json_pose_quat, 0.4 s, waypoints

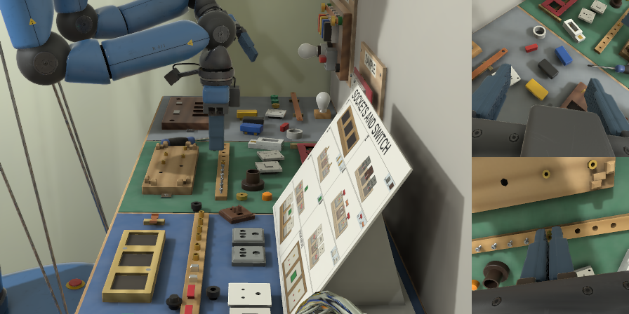R 450 -113 50, 0 0 -100, 1 100 0, 7. L 485 239 151, 44 -69 -57, -85 -53 0, 94. Base. Camera 483 -1483 510, 0 94 -34, 100 0 1
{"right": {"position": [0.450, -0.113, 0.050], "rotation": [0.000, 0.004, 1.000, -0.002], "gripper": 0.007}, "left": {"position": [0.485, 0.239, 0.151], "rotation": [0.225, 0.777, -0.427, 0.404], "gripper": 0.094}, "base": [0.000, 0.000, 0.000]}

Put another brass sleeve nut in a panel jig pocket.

{"right": {"position": [0.390, -0.150, 0.047], "rotation": [-0.001, 0.003, 1.000, -0.002], "gripper": 0.000}, "left": {"position": [0.485, 0.239, 0.152], "rotation": [0.224, 0.776, -0.428, 0.405]}}
